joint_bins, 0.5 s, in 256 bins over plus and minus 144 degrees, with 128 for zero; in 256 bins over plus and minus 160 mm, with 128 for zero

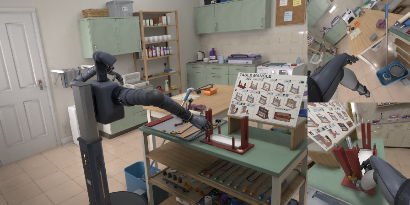R joints 51 105 -81 121 18 -56 163, 422 -592 93, 69 -2 -72, -3 -100 0, 14, tips 15 27 124, 16 66 126, 6 45 63, -10 43 56, -22 42 51. L joints 93 85 -57 128 87 -91 42, 409 345 301, 0 1 -100, -100 0 0, 96, tips 15 12 123, 21 -106 124, 4 -106 125, -13 -107 122, -28 -104 102. Torso joints 693. Base. Camera -860 -1478 701, 66 71 -26, 71 -69 -8

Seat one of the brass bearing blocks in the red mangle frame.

128 127 127 127 126 128 130 1 126 110 133 126 145 134 128 128 128 128 128 128 128 128 128 128 128 128 128 128 128 128 255 128 128 128 128 128 128 128 128 128 128 128 128 128 128 128 128 128 128 128
